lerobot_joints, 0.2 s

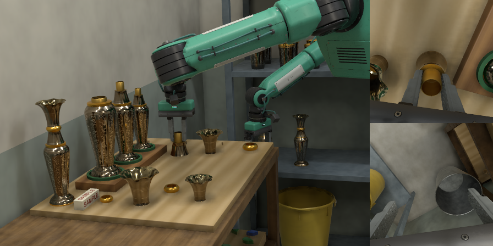R joints 64 27 -105 82 -112 62 -116, 561 -127 746, 0 0 -100, 0 100 0, 110. L joints 67 48 -87 95 73 -78 -11, 589 275 895, 0 0 -100, 87 50 0, 28. Torso joints 739. Base. Camera -692 1599 1394, 67 -71 -24, -74 -67 -6
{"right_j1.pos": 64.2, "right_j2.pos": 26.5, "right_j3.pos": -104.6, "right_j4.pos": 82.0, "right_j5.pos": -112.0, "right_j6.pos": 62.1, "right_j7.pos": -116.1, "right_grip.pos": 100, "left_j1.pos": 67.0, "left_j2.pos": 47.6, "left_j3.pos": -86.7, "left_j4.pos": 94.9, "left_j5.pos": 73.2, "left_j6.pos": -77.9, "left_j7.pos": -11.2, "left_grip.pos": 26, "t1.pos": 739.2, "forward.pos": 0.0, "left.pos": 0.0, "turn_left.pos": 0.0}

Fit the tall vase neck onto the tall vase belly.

{"right_j1.pos": 64.2, "right_j2.pos": 26.5, "right_j3.pos": -104.6, "right_j4.pos": 82.1, "right_j5.pos": -112.0, "right_j6.pos": 62.1, "right_j7.pos": -116.1, "right_grip.pos": 100, "left_j1.pos": 67.8, "left_j2.pos": 47.9, "left_j3.pos": -86.2, "left_j4.pos": 95.7, "left_j5.pos": 73.8, "left_j6.pos": -79.0, "left_j7.pos": -11.0, "left_grip.pos": 0, "t1.pos": 739.2, "forward.pos": 0.0, "left.pos": -0.2, "turn_left.pos": 0.0}
